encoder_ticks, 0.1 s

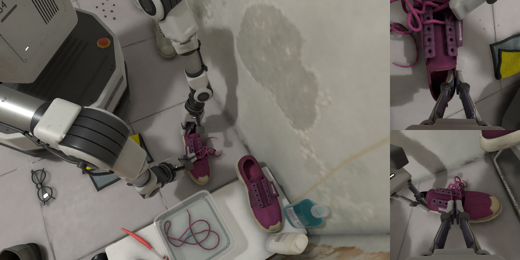R joints 93 1 88 117 -54 30, 596 -98 94, 42 72 -56, 66 -66 -35, 2. L joints 96 -20 75 52 -30 -89, 537 5 64, -11 -35 -93, -86 -44 26, 4. Torso joints 30. Camera 648 -360 947, -8 40 -91, 95 32 5
3101,2056,3045,3375,1439,2393,2,3144,1820,2901,2642,1704,1037,4,30

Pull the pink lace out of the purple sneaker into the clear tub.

3101,2055,3044,3375,1439,2394,0,3143,1821,2900,2643,1705,1044,0,30
